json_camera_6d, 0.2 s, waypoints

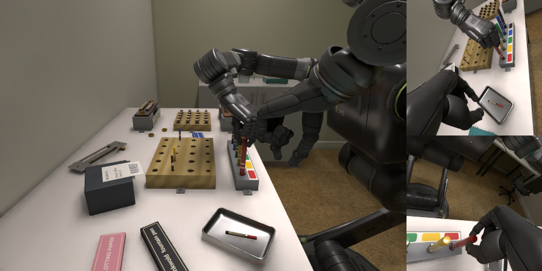R 115 17 636, -1 92 39, 86 21 -47, 2, tips 15 34 124, 17 59 125, 7 44 72, -9 40 63, -21 40 57. L 138 35 385, -1 92 39, 57 32 -75, 5, tips 16 -32 124, 16 -62 125, 7 -43 75, -10 -40 66, -22 -39 60. Base. Camera 402, 1 -92 -39
{"right": {"position": [0.115, 0.017, 0.636], "rotation": [0.517, -0.325, 0.792, 0.856, 0.211, -0.472], "gripper": 0.002, "thumb": [0.015, 0.034, 0.124], "index": [0.017, 0.059, 0.125], "middle": [0.007, 0.044, 0.072], "ring": [-0.009, 0.040, 0.063], "little": [-0.021, 0.040, 0.057]}, "left": {"position": [0.138, 0.035, 0.385], "rotation": [0.820, -0.216, 0.531, 0.573, 0.321, -0.754], "gripper": 0.005, "thumb": [0.016, -0.032, 0.124], "index": [0.016, -0.062, 0.125], "middle": [0.007, -0.043, 0.075], "ring": [-0.010, -0.040, 0.066], "little": [-0.022, -0.039, 0.060]}, "base": [0.000, 0.000, 0.000]}

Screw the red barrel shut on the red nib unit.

{"right": {"position": [0.115, 0.017, 0.637], "rotation": [0.871, -0.181, 0.456, 0.490, 0.340, -0.802], "gripper": 0.000, "thumb": [0.016, 0.041, 0.122], "index": [0.018, 0.051, 0.123], "middle": [0.007, 0.044, 0.069], "ring": [-0.010, 0.040, 0.061], "little": [-0.020, 0.041, 0.055]}, "left": {"position": [0.138, 0.034, 0.384], "rotation": [0.820, -0.215, 0.531, 0.573, 0.321, -0.754], "gripper": 0.006, "thumb": [0.016, -0.032, 0.124], "index": [0.016, -0.062, 0.125], "middle": [0.007, -0.043, 0.074], "ring": [-0.010, -0.041, 0.066], "little": [-0.021, -0.040, 0.059]}, "base": [0.000, 0.000, 0.000]}
